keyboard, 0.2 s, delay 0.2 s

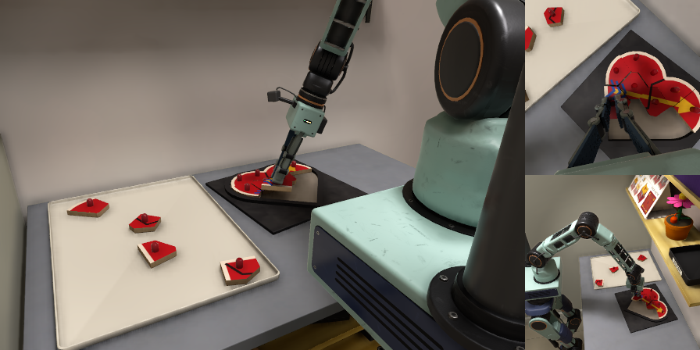R 47 371 842, -34 94 -1, -5 0 100, 12. Base. Camera 1227, 1 41 91, 100 -2 0

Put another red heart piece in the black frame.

> f8 x6
